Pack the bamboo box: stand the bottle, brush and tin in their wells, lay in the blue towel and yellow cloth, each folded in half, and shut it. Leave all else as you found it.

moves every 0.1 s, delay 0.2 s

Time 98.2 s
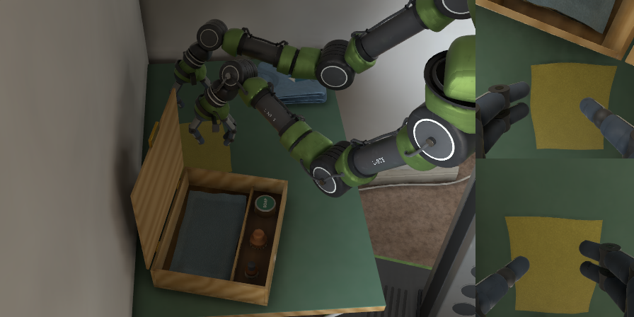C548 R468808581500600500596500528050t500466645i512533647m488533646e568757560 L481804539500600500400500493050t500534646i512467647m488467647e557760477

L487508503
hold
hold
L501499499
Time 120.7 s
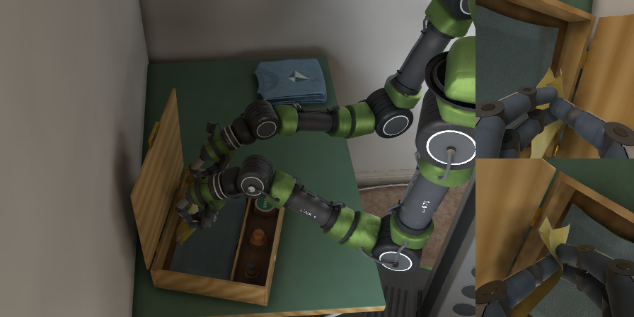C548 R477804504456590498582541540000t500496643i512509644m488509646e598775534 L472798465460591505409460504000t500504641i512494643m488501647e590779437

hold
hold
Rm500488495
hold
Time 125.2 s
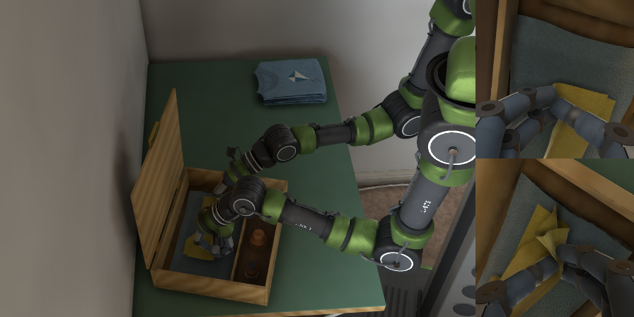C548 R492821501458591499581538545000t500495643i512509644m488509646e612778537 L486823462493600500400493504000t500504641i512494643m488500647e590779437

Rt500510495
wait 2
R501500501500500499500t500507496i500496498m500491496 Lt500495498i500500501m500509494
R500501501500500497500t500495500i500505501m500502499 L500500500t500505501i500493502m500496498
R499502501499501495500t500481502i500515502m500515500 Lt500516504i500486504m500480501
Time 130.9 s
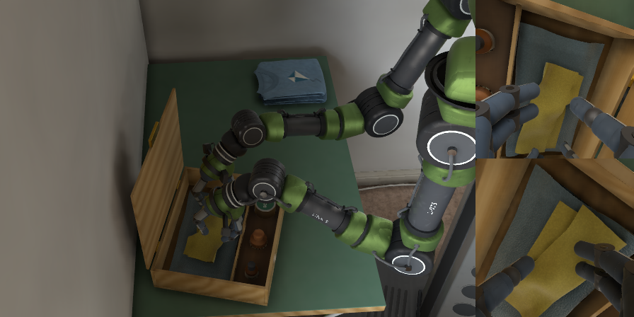C548 R486813499485598492587518546040t500471646i512528647m488528647e593773533 L488801461478597503403478504030t500524646i512477647m488477647e596780435

R503494501
hold
hold
R500493499502497501500t500499500i500501500m500501500 L500499497501499500500
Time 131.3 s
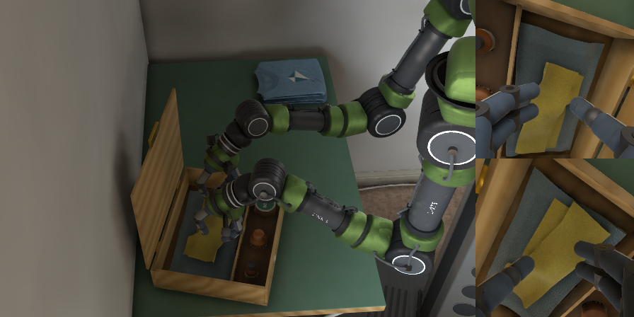C548 R487810500485598492587517546040t500471646i512528647m488528647e593773533 L488801461478597503403478504030t500524646i512477647m488477647e596780435

R500485499505492502500 L499498494502498499500
R499471497510484505500 L497496487504496497500
R498460496514477506500 L496495481505495496500
R496449495517471508500 L494494476507493495500
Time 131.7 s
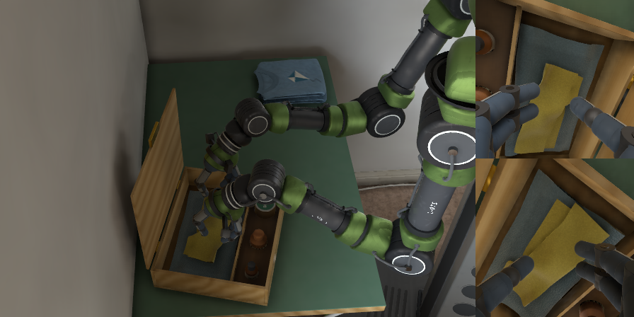C548 R487804499482598497581517556041t500470646i512528647m488529647e592773533 L487801458480598505402480500030t500524646i512477647m488477647e595780435

R495443495519468508500 L493494472508492494500
R495439495520466509500 L492493471509491494500
R495439495520465508500 L493494470509492494500
R494440495520464508500 L493493470510492494500
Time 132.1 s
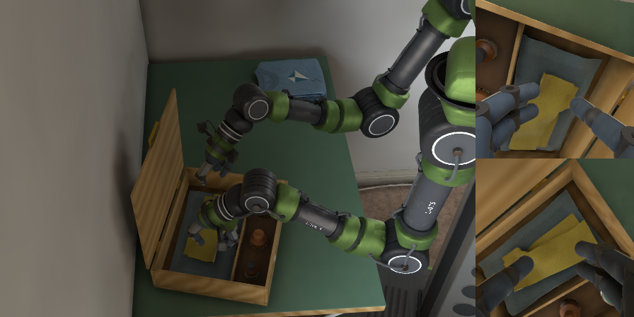C548 R484786498471595510554508584041t500470646i512528647m488529647e586770530 L485799449485598513401487490030t500524646i512477647m488477647e591779436

R493440496519463508500 L493493470510492494500
R492442496519463509500 L493493470510492495500
R491443496518463510500 L494494470510493495500
R489445496517464511500 L494494470510493495500
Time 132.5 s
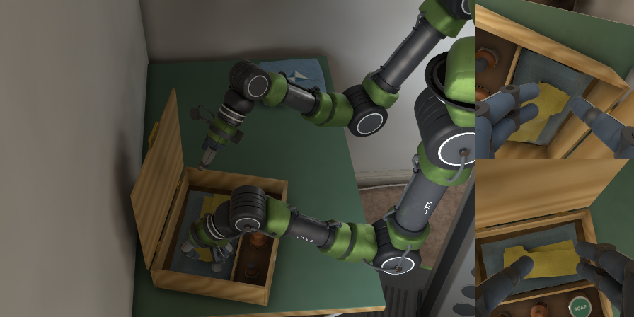C548 R481766496456589515514490599041t500470646i512528647m488529647e577765526 L483797439490597524402495480030t500524646i512477647m488477647e585779435

R486448496515464513500 L494493470510494495500
R481451496512464515500 L494493471509494495500
R476455495510464518500 L494493471509494496500
R471459494508464519500 L495493472509494496500
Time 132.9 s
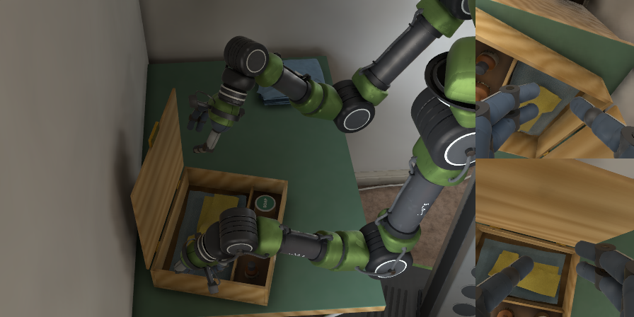C548 R476748494438578507476473593041t500470646i512528647m488529647e569758524 L480795429494594534404504473030t500524646i512477647m488477647e579778432

R467464493507464520500 L495494473510495497500
R466468493505466519500 L496494474509495497500
R467472493504469517500 L496495477508496497500
R473478494503475514500 L497495482506497498500
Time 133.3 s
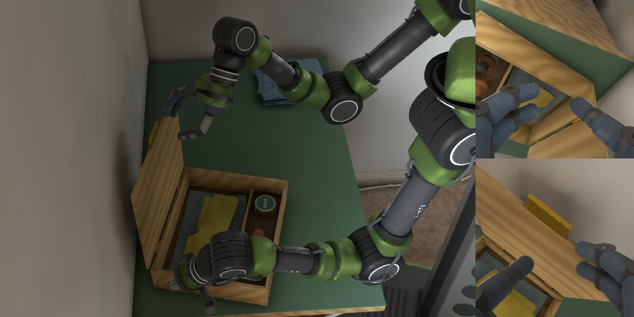C548 R464736491424563484449458575041t500470646i512528647m488529647e561752526 L478793420495589544406511467030t500524646i512477647m488477647e574777428

R481485496503482510500 L499497488504498498500
R491492498
L501498498501499500500
R501498501500499501500
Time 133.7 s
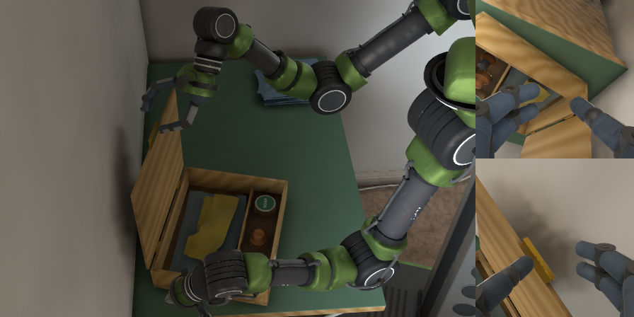C548 R457732489422556470440449562041t500470646i512528647m488529647e556747528 L478793416496587548407514466030t500524646i512477647m488477647e571776425

hold
R501499501
hold
hold
R501504499
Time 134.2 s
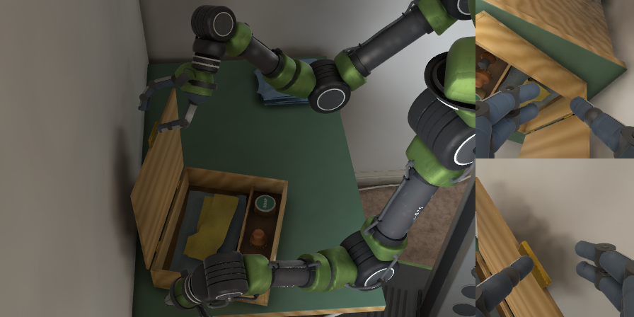C548 R457731489422555470440449562041t500470646i512528647m488529647e556747529 L478793416495587549407514465030t500524646i512477647m488477647e571776425

R500509496
R499519492
R498526489500499500500
R499530488
R500529488
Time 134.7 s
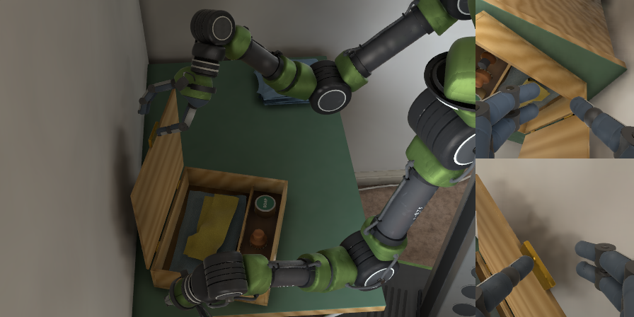C548 R457735487422555470440449562041t500470646i512528647m488529647e557748528 L478793416495587549407514465030t500524646i512477647m488477647e571776425

R504525489501500502500
R511520490502499505500
R524513491504498509500
R536508492506497512500
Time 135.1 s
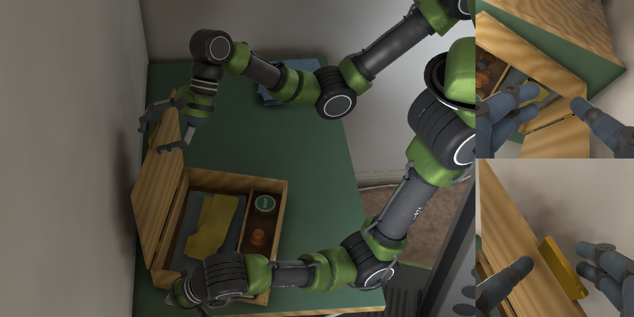C548 R457746483422554470440448561041t500470646i512528647m488529647e561752527 L477793416495587549407514465030t500524646i512477647m488477647e571776425

R549506492508495514500
R557507491510494515500
R562512491511493514500
R564516491512493513500
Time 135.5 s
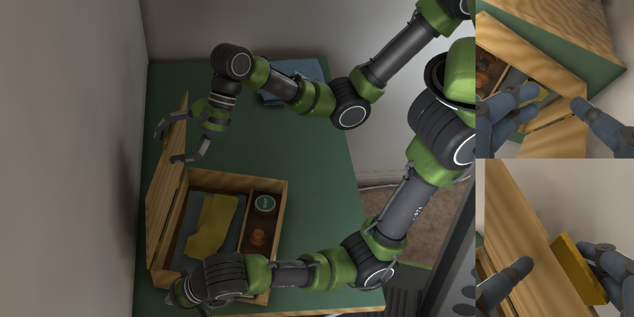C548 R468748480417546470445437555041t500470646i512528647m488529647e575763526 L478793416495587549407514465030t500524646i512477647m488477647e571776425

R564520493513492509500
R564523494514491506500
R561527495515491503500
R559532494515492501500
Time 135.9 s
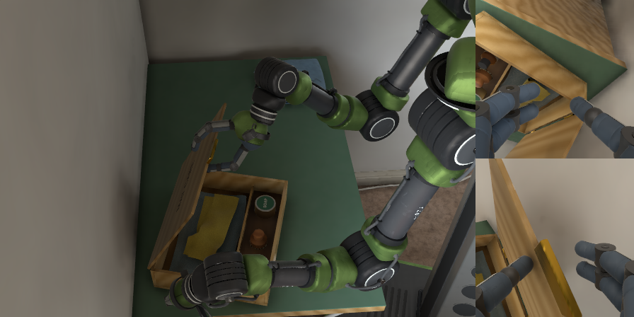C548 R489754477413538468451423540042t500470646i512528647m488529647e594773528 L478793416495587549407514465030t500524646i512477647m488477647e571775425

R555537494515493499500
R552541493515494498500
R546547493515495498500
R541551493515496498500t500502500
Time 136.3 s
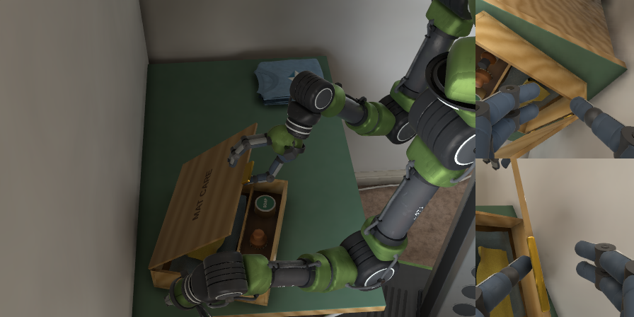C548 R508765475416543467449416521043t500469646i512528647m488529647e609778531 L478793416495587549407514465030t500524646i512477647m488477647e570775425

R534554493514497498500
R528555493513499498500
R521553494512500498500
R516548495510500498500t500502499
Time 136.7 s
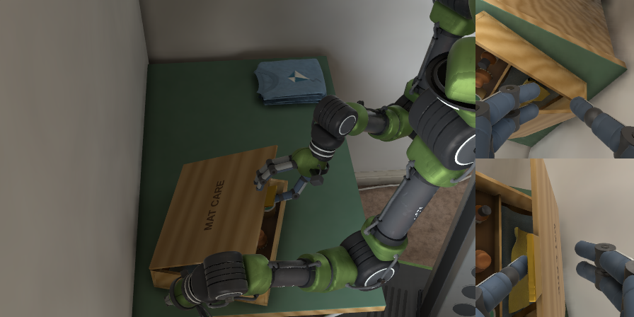C548 R521782473418550472447415505042t500469646i512528647m488529647e620779536 L478793416495587549407514465030t500524646i512477647m488477647e570775425

R511541496509500498500
R508535497507501498500
R505527498505501499500
R504522498504501499500
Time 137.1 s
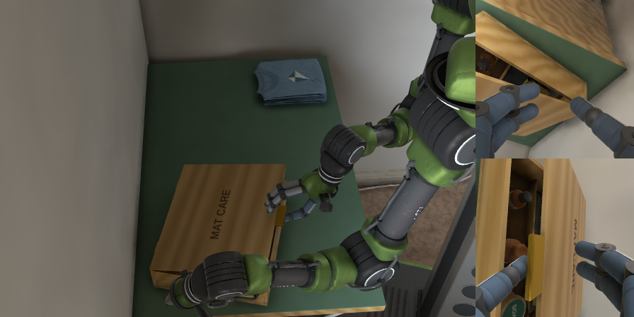C548 R526798471419554478445416494042t500470645i512528647m488529647e622779538 L478793416495587549407514465030t500524646i512477647m488477647e570775425

R502516499
R502511499502501499500
R501508500
R501506500
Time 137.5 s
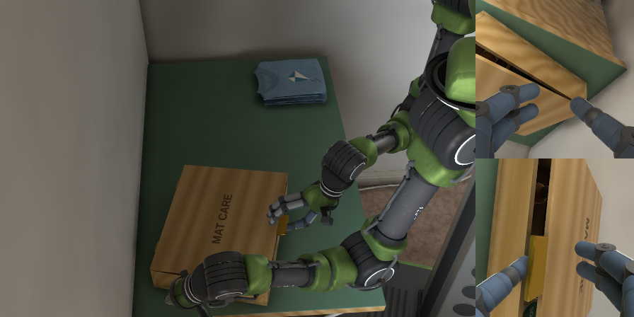C548 R527807470419556482444417491042t500470645i512528647m488529647e622779538 L478793416495587549407514465030t500524646i512477647m488477647e570775425

R501506500501500500500
R501506500502500500500
R501506500t500501500
R501506500
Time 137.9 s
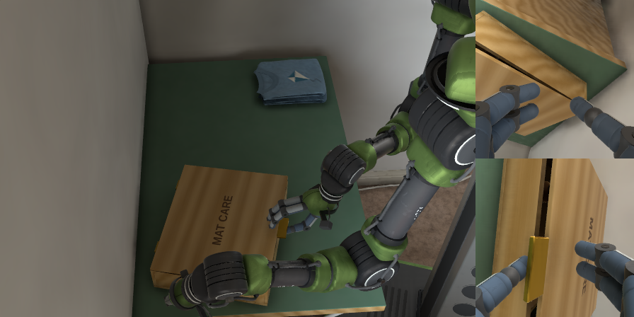C548 R527809470419557483444418490042t500470645i512528647m488529647e622779538 L478793416495587549407514465030t500524646i512477647m488477647e570775425

R501506500501501500500
R502506500
R504505500
R509504500
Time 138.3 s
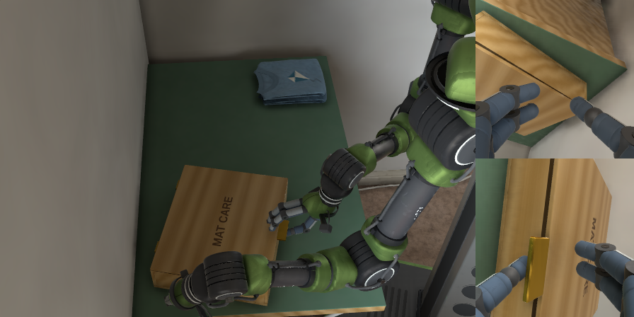C548 R527811470419557485444418489042t500470645i512528647m488529647e622779537 L478793416495587549407514465030t500524646i512477647m488477647e570775425

R518503502
R526500502t500500501
R535496502t500499501
R541490500t500499500
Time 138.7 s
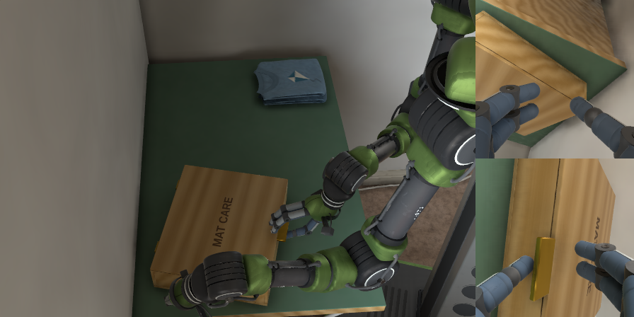C548 R532812470419557485444418489041t500471645i512528647m488529647e624780540 L477793416495587549407514465030t500524646i512477647m488477647e570775425

R543482498
R541475496
R533476495
R524480496
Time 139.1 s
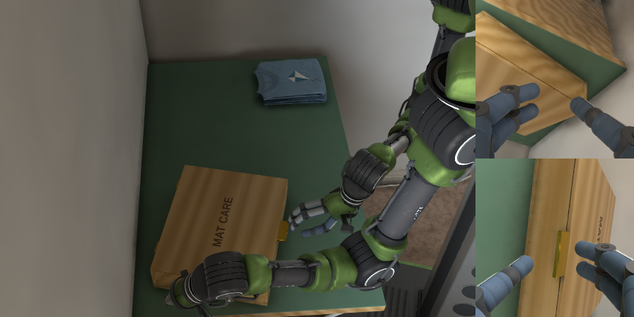C548 R543809470419557485444418489042t500470646i512528647m488529647e629779545 L478793416495587549407514465030t500524646i512477647m488477647e570775425

R514489498
hold
hold
hold
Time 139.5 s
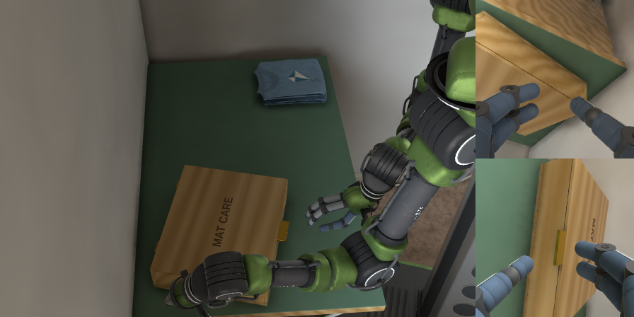C548 R551803468419557485444418489042t500470645i512528647m488529647e629779546 L478793416495587549407514465030t500524646i512477647m488477647e570775425

hold
hold
hold
hold
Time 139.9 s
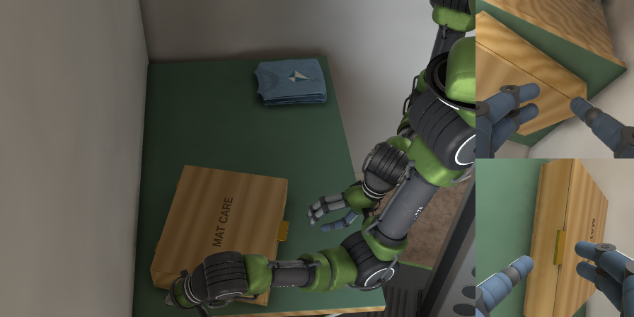C548 R551803469419557485444418489042t500470645i512528647m488529647e629779546 L478793416495587549407514465030t500524646i512477647m488477647e570775425

hold
hold
hold
hold
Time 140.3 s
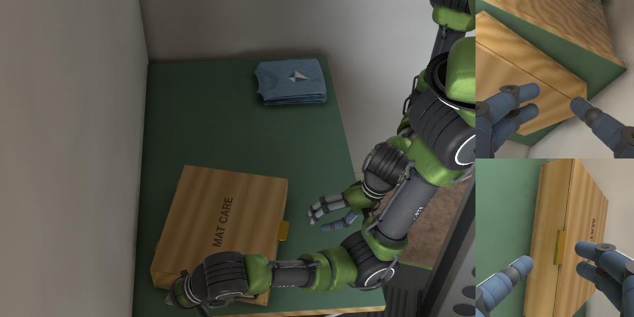C548 R551803469419557485444418489042t500470645i512528647m488529647e629779546 L478793416495587549407514465030t500524646i512477647m488477647e570775425

done
